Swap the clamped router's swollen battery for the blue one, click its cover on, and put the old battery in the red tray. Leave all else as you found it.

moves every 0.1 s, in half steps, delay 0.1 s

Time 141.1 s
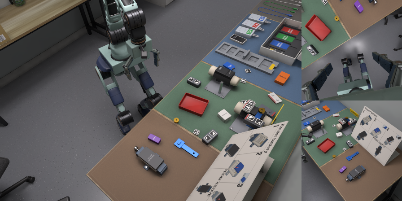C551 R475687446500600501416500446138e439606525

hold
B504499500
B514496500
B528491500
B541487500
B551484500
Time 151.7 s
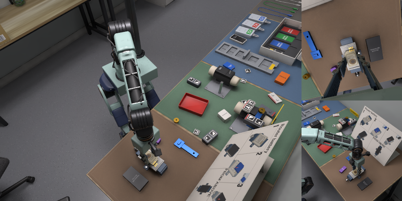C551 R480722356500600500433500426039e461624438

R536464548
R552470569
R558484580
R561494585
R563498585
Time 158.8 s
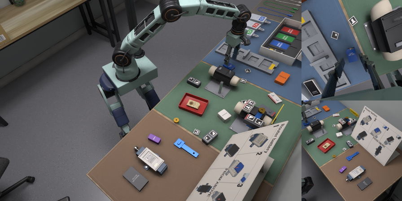C551 R595723499500600500423500436057e510632487

hold
hold
R500520500
R500540500
R500544498
R500532498
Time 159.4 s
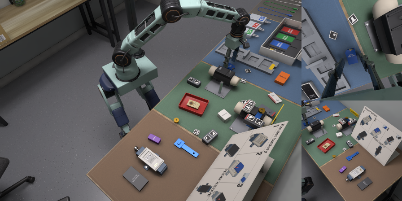C551 R595730499500600500423500436057e512634487

R500518500
hold
R500500500
hold
R500500500500500500473
hold
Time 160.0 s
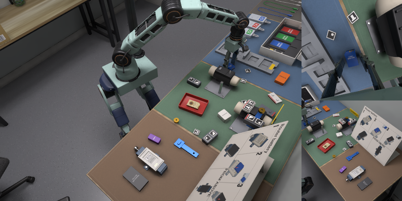C551 R595732498500600500423500436057e512634486

hold
hold
hold
hold
hold
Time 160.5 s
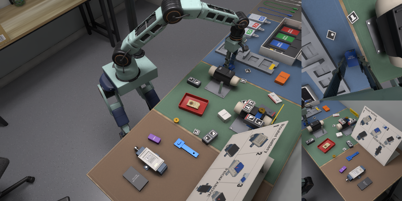C551 R595732498500600500423500436039e512634486

hold
R500474500
R500444500
R498416498
R497402495500498500500
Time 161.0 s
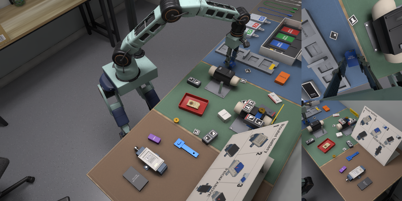C551 R595724498500600500423500436039e511633487

R488400486
R477404471500498502500
R461422450500496502500
R447444435
R439468425500498500500
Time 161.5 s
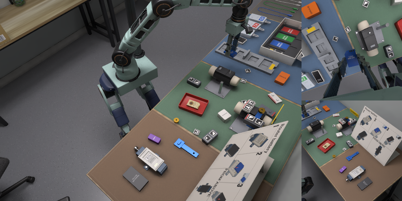C551 R587699488500600500425501434039e499622484

R434486418
R433496416500498502500
R435498416498496502500
R433500416
R434500418500498502500
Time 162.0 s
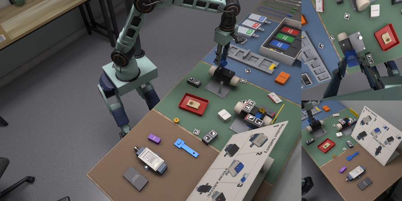C551 R568697465501600500427501432039e482613479

R434500418500498502500
R435502416500498502500
R435504416500498502500
R434506418
R433508416498498502500
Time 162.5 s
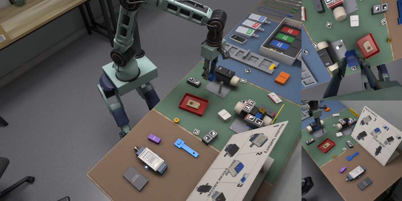C551 R550698442500600501428500431039e471610477

R435508416498496500500
R436510419
R434512418500498502500
R435512416500498502500
R435514416
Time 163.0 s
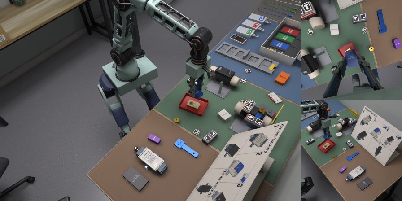C551 R533700422500600501430501429039e466609475

R434514418498498500500
R433512416498496500500
R435512416
R437512417498498502500
R435514416498498502500
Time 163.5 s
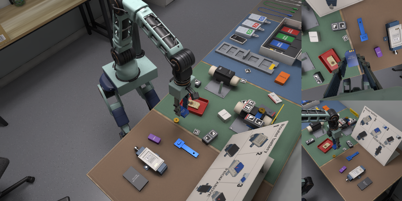C551 R515704399500600501431501427039e464610468

R434512418
R434512418498498500500
R435514416500496500500
R435514416
R434516418498498502500
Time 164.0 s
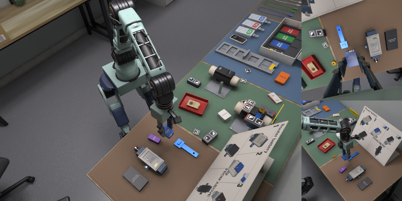C551 R497708376500600501433501425039e463614455

R436520421
R441528426498498500500
R454538442
R469544461
R485538481
